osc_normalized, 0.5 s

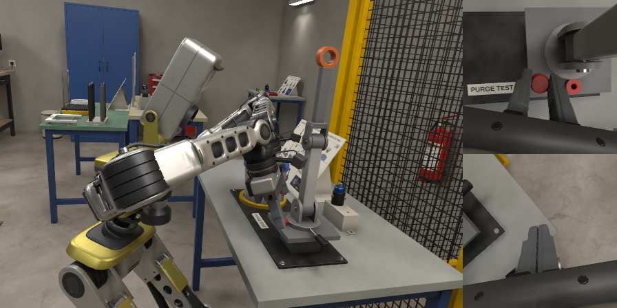R 429 -118 191, 38 5 -92, 12 -99 0, 0. L 378 166 168, 39 15 -91, 35 -94 0, 21. Base. Camera 553 -816 538, -33 91 -27, 93 36 8

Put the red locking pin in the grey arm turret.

[0.000, 0.000, 0.000, 0.000, 0.000, 0.000, 0.91, 0.139, -0.354, -0.082, 0.000, 0.003, -0.315, 1.00, 0.000, 0.000, 0.000]
